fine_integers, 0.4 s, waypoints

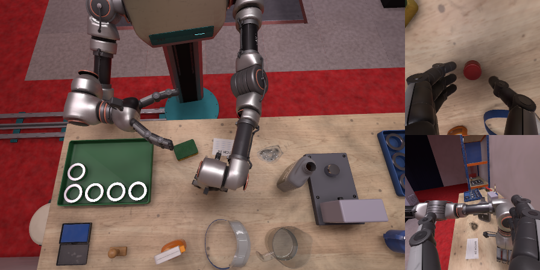R 571 -73 393, 24 97 -7, 97 -24 -6, 126, tips 0 -75 145, 23 74 147, 0 74 147, -23 74 147. L 711 13 52, 0 0 -100, 53 85 0, 57, tips 0 38 145, 23 -36 147, 0 -36 147, -23 -36 147. Base. Camera 836 -20 925, -35 4 -93, 17 99 -2
57106,-7339,39347,-14667,-10768,-13036,12610,0,-7530,14509,2303,7363,14674,0,7363,14674,-2303,7363,14674,71080,1285,5192,-8678,-30186,54,5653,0,3815,14504,2303,-3604,14659,0,-3608,14659,-2303,-3611,14659,0,0,0

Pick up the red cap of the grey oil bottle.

57122,-7352,39341,-14664,-10767,-13035,12610,0,-7528,14510,2303,7360,14675,0,7360,14675,-2303,7360,14675,70991,1237,1856,-8696,-30187,58,4301,0,3092,14507,2303,-2866,14664,0,-2870,14663,-2303,-2873,14663,-2,-23,1
